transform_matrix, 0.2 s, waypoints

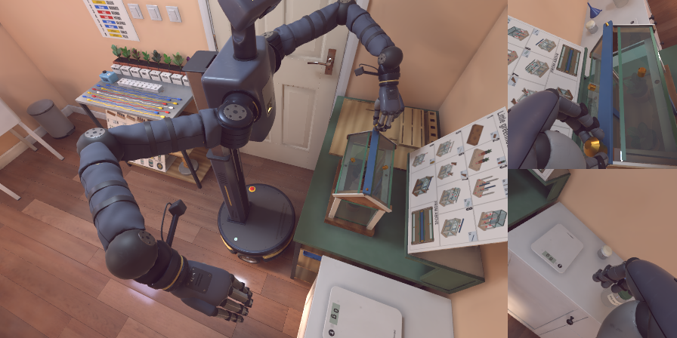R 160 -620 359, 0 0 -100, 100 0 0, 96, tips 15 -12 123, 21 106 124, 4 106 125, -13 107 122, -28 104 102. L 511 52 285, -1 -4 -100, -31 95 -3, 14, tips 16 -33 124, 23 -61 125, 5 -63 125, -10 -43 56, -22 -42 51. Base. Camera 299 -697 913, -22 57 -79, 96 27 -8
right matrix: -0.002 1.000 -0.002 0.160 1.000 0.002 -0.001 -0.620 -0.001 -0.002 -1.000 0.359; gripper: 0.096; thumb: 0.015 -0.012 0.123; index: 0.021 0.106 0.124; middle: 0.004 0.106 0.125; ring: -0.013 0.107 0.122; little: -0.028 0.104 0.102
left matrix: -0.951 -0.308 -0.013 0.511 -0.308 0.951 -0.036 0.052 0.023 -0.030 -0.999 0.285; gripper: 0.014; thumb: 0.016 -0.033 0.124; index: 0.023 -0.061 0.125; middle: 0.005 -0.063 0.125; ring: -0.010 -0.043 0.056; little: -0.022 -0.042 0.051
base: 0.000 0.000 0.000

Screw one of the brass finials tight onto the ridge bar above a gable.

right matrix: -0.002 1.000 -0.002 0.161 1.000 0.002 0.000 -0.620 0.000 -0.002 -1.000 0.358
left matrix: -0.999 0.050 -0.021 0.511 0.050 0.998 -0.031 0.051 0.020 -0.032 -0.999 0.285; gripper: 0.000; thumb: 0.014 -0.047 0.119; index: 0.023 -0.057 0.123; middle: 0.005 -0.054 0.122; little: -0.021 -0.041 0.051
